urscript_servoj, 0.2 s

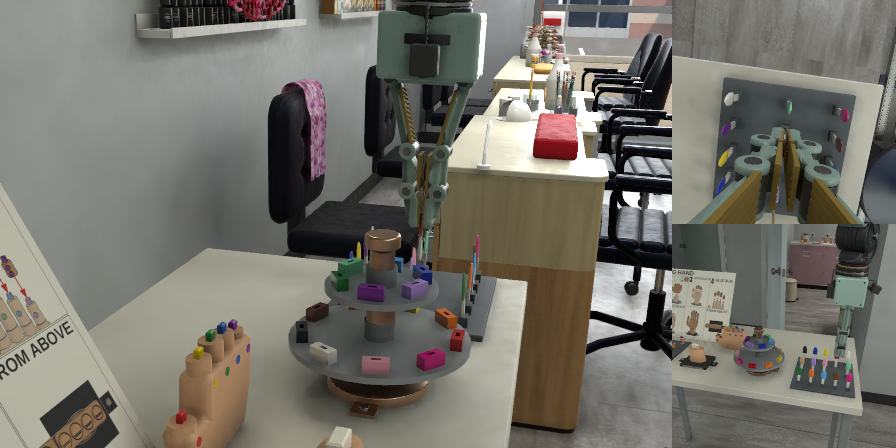R joints 30 38 108 0 34 59, 668 -367 960, 1 0 -100, -100 -1 -1, 2. Torso joints 146. Camera 515 586 1215, 26 -93 -28, -96 -27 2
servoj([0.5245, 0.6561, 1.8889, 0.0085, 0.5897, 1.0336])
rq_move(251)
set_torso([0.146])

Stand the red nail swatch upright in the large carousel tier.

servoj([0.4986, 0.5860, 1.9107, 0.0067, 0.6459, 1.0608])
rq_move(255)
